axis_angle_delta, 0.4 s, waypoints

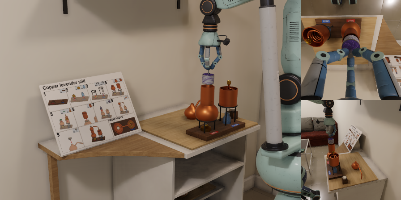R 312 77 321, 0 0 -100, 51 86 0, 9, tips 0 -13 145, 11 6 145, -11 6 145. Base. Camera -761 1359 640, 72 -64 -27, -66 -75 0

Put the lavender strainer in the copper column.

position: 0.1 0.1 -1.9; rotation: -0.88 0.47 0.04 1.3; gripper: 0.0; thumb: 0.0 0.6 -0.3; index: -0.8 -0.5 -0.4; middle: 0.8 -0.4 -0.4
base: 0.0 0.0 0.0
